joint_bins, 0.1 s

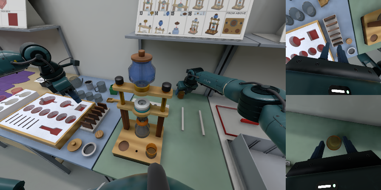R joints 85 14 -106 32 -81 53 6, 721 -196 820, 40 8 -91, 22 -98 1, 60. L joints 109 73 -103 108 -81 82 -8, 442 340 962, 15 -14 -98, -67 -74 0, 25. Torso joints 336. Base. Head 6 39. Camera 114 9 1275, 77 8 -63, 10 -99 0

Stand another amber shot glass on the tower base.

128 128 128 128 128 128 128 85 128 128 128 128 128 128 128 59 128 128 128 128 128 128
